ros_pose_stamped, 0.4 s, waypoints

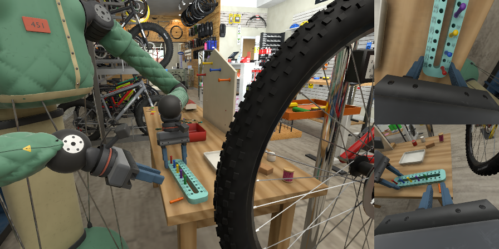R 593 -81 94, 53 68 -51, 79 -61 0, 20. L 526 132 16, 17 -17 -97, -68 -73 0, 59. Camera 864 -453 362, -42 86 -28, 90 44 -1
right_pose: {position: {x: 0.5931, y: -0.0812, z: 0.0936}, orientation: {x: -0.782, y: -0.381, z: -0.443, w: 0.218}}
right_gripper: {position: 0.0202}
left_pose: {position: {x: 0.5256, y: 0.1319, z: 0.0160}, orientation: {x: 0.923, y: -0.365, z: 0.110, w: 0.046}}
left_gripper: {position: 0.0590}

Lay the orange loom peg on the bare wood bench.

right_pose: {position: {x: 0.5932, y: -0.0806, z: 0.0927}, orientation: {x: -0.784, y: -0.381, z: -0.440, w: 0.216}}
left_pose: {position: {x: 0.5256, y: 0.1325, z: 0.0161}, orientation: {x: 0.923, y: -0.364, z: 0.112, w: 0.047}}
left_gripper: {position: 0.0491}
